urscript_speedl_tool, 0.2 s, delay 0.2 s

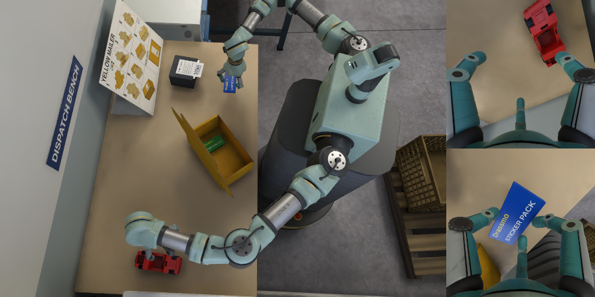R 62 1201 773, 0 100 0, 100 0 -7, 53, tips 0 -47 147, 22 17 139, -23 17 138. L -214 1117 95, 1 100 0, -16 0 -99, 125, tips 0 71 147, 61 -35 147, -61 -35 147. Base. Camera 1278, 1 94 35, 100 -1 0

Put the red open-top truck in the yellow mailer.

speedl(in_tool([0.000, 0.000, 0.000, 0.00, 0.00, 0.00]), a=5) # right
rq_move(186) # right
set_thumb([0.000, 0.000, 0.000]) # right
set_index([0.008, 0.002, 0.005]) # right
set_middle([0.000, 0.000, 0.000]) # right
speedl(in_tool([0.004, 0.077, 0.069, 0.00, 0.00, 0.00]), a=5) # left
rq_move(30) # left
set_thumb([0.000, 0.000, 0.000]) # left
set_index([0.000, 0.000, 0.000]) # left
set_middle([0.000, 0.000, 0.000]) # left
set_base([0.000, 0.000, 0.00])
